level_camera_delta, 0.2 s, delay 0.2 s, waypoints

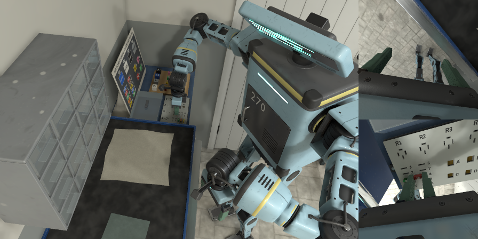R 37 1040 1033, 1 100 0, 11 0 99, 18. L 149 847 434, 0 100 0, -41 0 91, 110. Base. Camera 1098, 3 73 68, 100 -5 0

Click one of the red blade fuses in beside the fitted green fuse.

R495509469500500500482 L500500500 B500500500
